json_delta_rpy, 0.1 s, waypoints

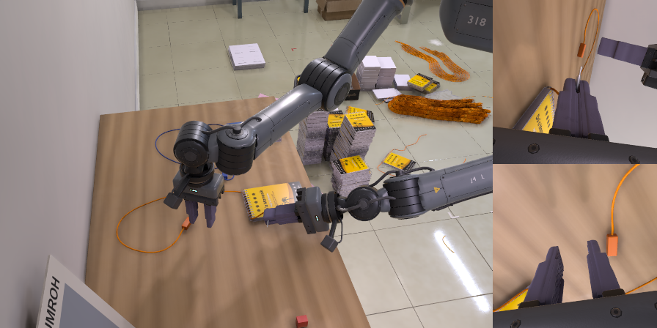R 608 -443 64, 0 0 -100, 24 -97 0, 30. L 523 -319 59, 37 -86 -34, 13 -31 94, 3. Base. Camera 1149 14 830, -64 -40 -66, -53 85 -1

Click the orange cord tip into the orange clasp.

{"right": {"position": {"x": 3.7, "y": -23.3, "z": -3.6}, "rotation": {"roll": -0.3, "pitch": -0.2, "yaw": 1.1}}, "left": {"position": {"x": -0.5, "y": 0.5, "z": -0.5}, "rotation": {"roll": 0.1, "pitch": 0.1, "yaw": 0.0}, "grip": 0.00}, "base": {"forward": -0.4, "left": -0.4, "turn_left": 0.0}}
